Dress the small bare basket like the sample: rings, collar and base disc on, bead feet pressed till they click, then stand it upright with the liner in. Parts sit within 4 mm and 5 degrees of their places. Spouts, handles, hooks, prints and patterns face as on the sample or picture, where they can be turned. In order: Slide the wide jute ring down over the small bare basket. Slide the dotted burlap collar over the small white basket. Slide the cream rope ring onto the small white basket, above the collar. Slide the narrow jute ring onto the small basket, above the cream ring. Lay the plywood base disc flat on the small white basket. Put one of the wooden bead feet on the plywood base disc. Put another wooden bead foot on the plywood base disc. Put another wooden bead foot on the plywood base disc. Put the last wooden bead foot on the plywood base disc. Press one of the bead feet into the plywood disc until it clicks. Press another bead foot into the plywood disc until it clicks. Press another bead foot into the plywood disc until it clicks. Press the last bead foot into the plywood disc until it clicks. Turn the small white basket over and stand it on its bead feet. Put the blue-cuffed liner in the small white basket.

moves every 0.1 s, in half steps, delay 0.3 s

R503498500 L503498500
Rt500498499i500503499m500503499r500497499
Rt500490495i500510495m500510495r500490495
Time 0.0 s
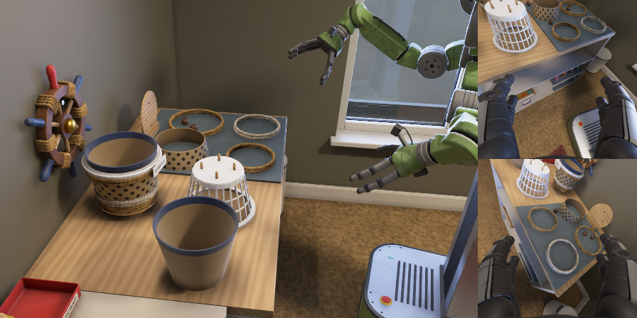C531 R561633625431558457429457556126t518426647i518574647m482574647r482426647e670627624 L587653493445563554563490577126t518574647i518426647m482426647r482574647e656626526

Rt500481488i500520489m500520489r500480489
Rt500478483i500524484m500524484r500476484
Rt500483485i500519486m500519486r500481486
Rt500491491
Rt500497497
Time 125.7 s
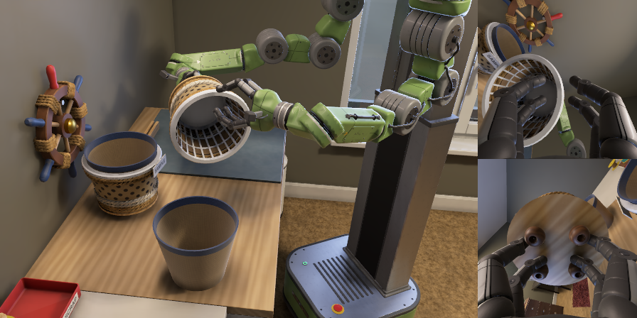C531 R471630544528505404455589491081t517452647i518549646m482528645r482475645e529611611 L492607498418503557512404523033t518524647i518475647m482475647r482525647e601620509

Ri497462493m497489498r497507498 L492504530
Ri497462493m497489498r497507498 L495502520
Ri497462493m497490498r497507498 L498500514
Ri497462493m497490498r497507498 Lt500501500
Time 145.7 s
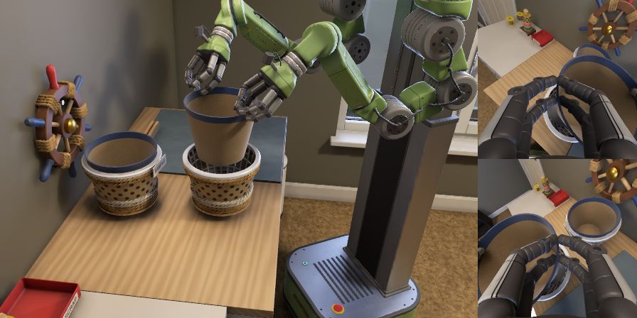C531 R473618535461564433425520563000t519495646i518508646m482508646r482493647e557618605 L504618497428564474452481585000t519505646i518492646m482493646r482509647e604631522

R501580501 L503582500
R503558503i500496499 L503560500
R503538503 L503538500
R501524501t500503499 L503524500
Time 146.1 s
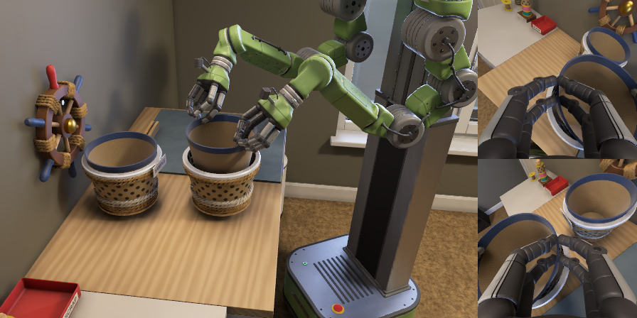C531 R473639534462565434425521563000t519495646i518508646m482508646r482493647e562626606 L503639496429565475451480585000t519505646i518492646m482493646r482509647e613639524

R501520501 L503520500
L501512501
R501502501t500502499
hold
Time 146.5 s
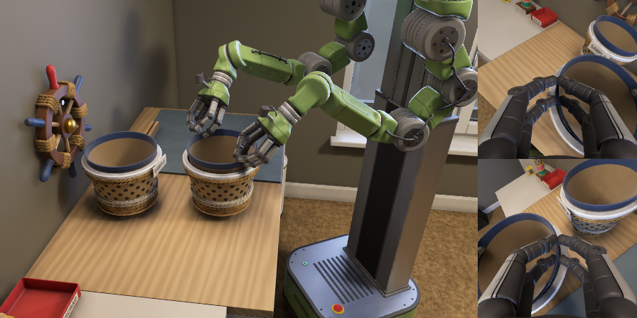C531 R473649534462565434426521563000t519495646i518508646m482508646r482493647e564629607 L504649496429566475451480585000t519505646i518492646m482493646r482509647e617641524

hold
R501500501501500499500t500499499i500499499m500499499r500504498 L503500500t500501500i500500499m500500499r500497498
Rt500484502i500515502m500514502r500488501 Lt500516503i500485502m500485502r500513501
R501502501t500470502i500533502m500532502r500468501 L503502500t500535502i500467502m500467502r500531501
Rt500463500i500538500m500537500r500462499 Lt500538500i500462501m500462501r500537500
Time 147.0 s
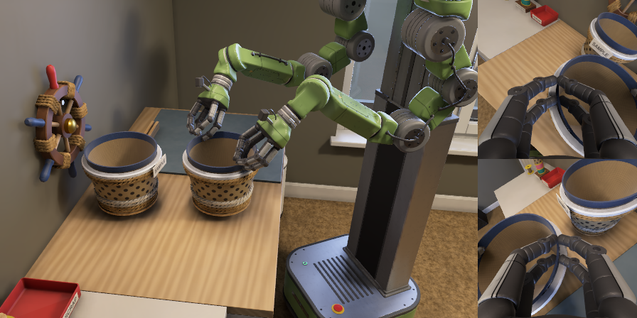C531 R473651534462565434426521564000t519495646i518508646m482508646r482493647e564630608 L503651496429566475451480585000t519506646i518492646m482493646r482509647e617642524

Rt500473498m500529498r500471498 Li500473499m500473499
R501494501m500514498 L501496501m500486498
R501486501 L501486501r500505499
R501476501t500499500 L501474501
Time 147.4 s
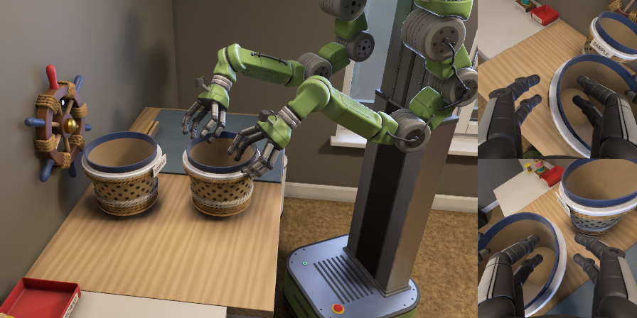C531 R473652534462566435426521564064t519460648i518540648m482539648r482462648e564630607 L504651496429566475451480585066t519542648i518460648m482461648r482539648e617642524

R503456503 L504454501
R502434507 L510436501
R504418522 L524420497
R505414539 L542414495
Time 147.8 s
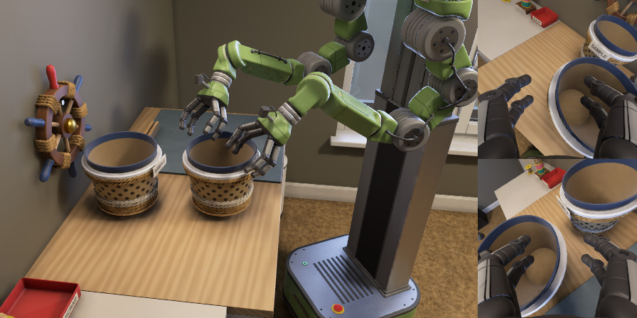C531 R473648534462566435426521564080t519452647i518548647m482548646r482452647e563629607 L504648496429566475451480585080t519548647i518452647m482452647r482548647e617641524

R505420554 L556420492
R506430559 L560432490
R504450549 L548450492
R501468531 L531468496
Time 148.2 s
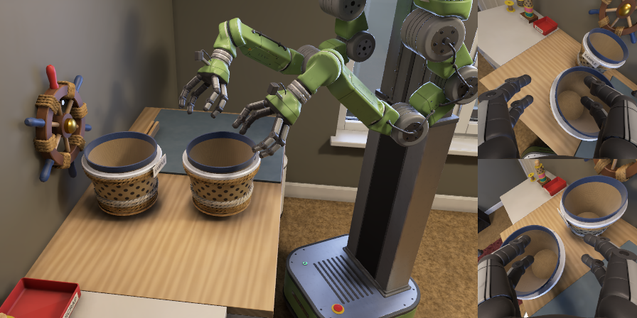C531 R473631540462565435426521564081t519452647i518548647m482548646r482452647e562623608 L510631496429565475451480585080t519548647i518452647m482452647r482548647e615637524

R501486514 L515486498
hold
Re476548491
Re476548491
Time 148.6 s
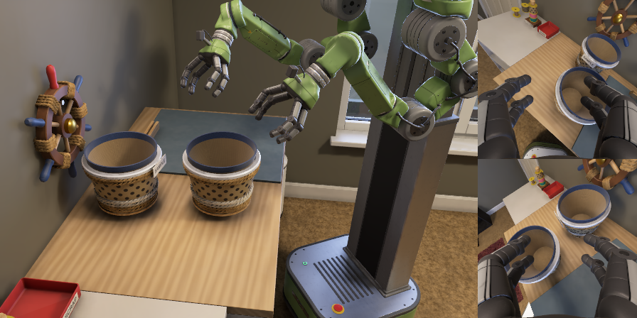C531 R473622549462565434426521564081t519452647i518548646m482548646r482452647e561619610 L518622494429565475452480585080t519548647i518452647m482452647r482548647e618633524

Re476548491
Re476548491
Re474548493 L503500500
Re474548493
Re474548493
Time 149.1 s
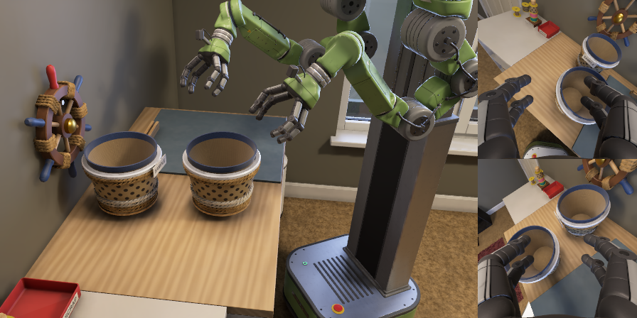C531 R473622549462566435426521564081t519452647i518548646m482548646r482452647e561619610 L518622494429566475451480585080t519548647i518452647m482452647r482548647e618633524

hold
Re476548491
Re476548491
hold
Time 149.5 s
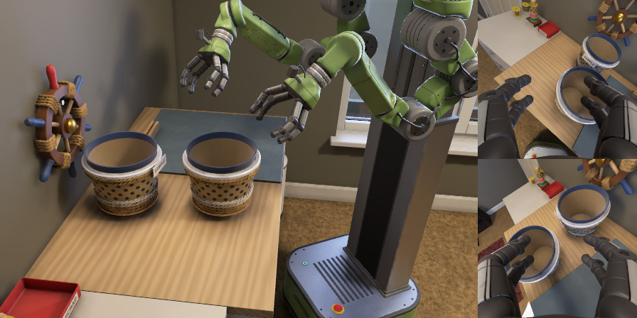C531 R473622549462566435426521564081t519452647i518548646m482548646r482452647e561619610 L519622494429566475451480585080t519548647i518452647m482452647r482548647e618633524

hold
hold
hold
hold
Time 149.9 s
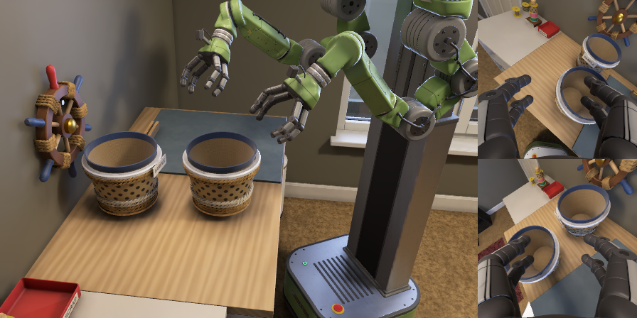C531 R473622549462566435426521564081t519452647i518548646m482548646r482452647e561619610 L519622494429566475451480585080t519548647i518452647m482452647r482548647e618633524

done
